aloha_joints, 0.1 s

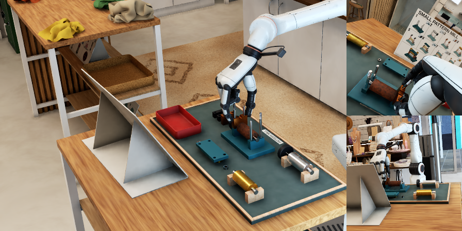R joints 3 -6 108 10 54 -44, 584 67 102, -3 11 -99, 96 29 0, 27, tips 21 32 176, 22 99 178, 9 61 95, -14 58 85, -30 57 77. Torso joints 334. Camera 970 1722 994, -9 -88 -46, -99 14 -8
[0.052, -0.111, 1.889, 0.167, 0.944, -0.763, 0.20, 0.021, 0.032, 0.176, 0.022, 0.099, 0.178, 0.009, 0.061, 0.095, -0.014, 0.058, 0.085, -0.030, 0.057, 0.077, 0.334]

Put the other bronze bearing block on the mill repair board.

[0.052, -0.120, 1.829, 0.121, 1.018, -0.749, 0.09, 0.022, 0.052, 0.172, 0.024, 0.080, 0.174, 0.009, 0.062, 0.091, -0.014, 0.058, 0.081, -0.030, 0.058, 0.074, 0.334]
